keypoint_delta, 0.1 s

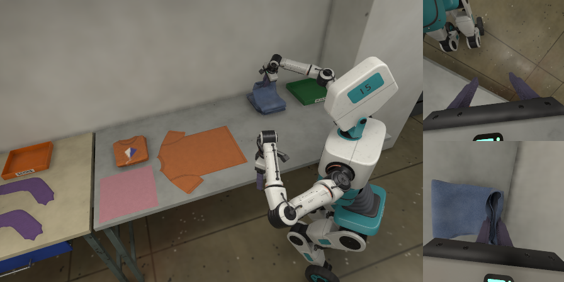R 295 965 1619, -15 88 46, -27 -48 83, 16. L 172 974 786, 0 100 -1, -54 -1 -84, 90. Base. Camera 1936, -5 67 74, 100 8 0

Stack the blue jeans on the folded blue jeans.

R494524517498495510502502497 L500500500 B500500500
